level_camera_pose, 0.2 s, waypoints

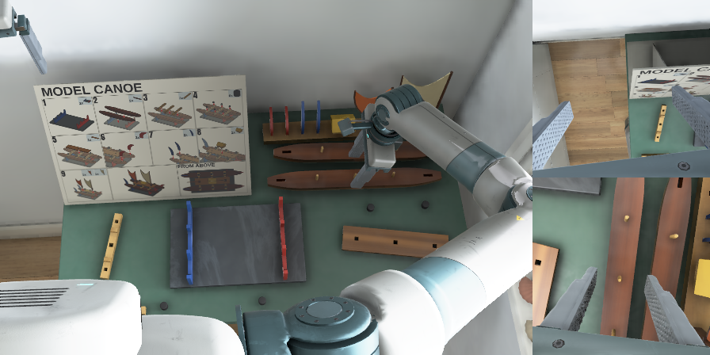R 198 1275 601, -18 98 -1, -1 0 100, 62. L -479 1003 671, 0 100 0, 99 0 15, 128. Base. Camera 1362, 0 91 41, 100 0 0
R549819400482598499499500600062 L380751418500600500599500515128 B500500500

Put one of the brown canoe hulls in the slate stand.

R551820400482598499496500600062
